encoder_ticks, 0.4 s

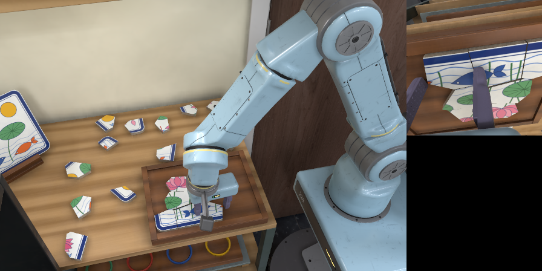R joints -3 23 -3 124 -5 33 73, 478 11 895, 7 2 -100, 99 10 7, 59. Torso joints 469. Base. Camera 568 486 1648, -14 -67 -73, -98 21 -1
2012,2314,2019,3457,1995,2426,2882,59,469,0,0,2048

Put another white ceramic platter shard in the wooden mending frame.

2029,2311,2033,3427,1977,2464,2828,70,469,0,0,2048
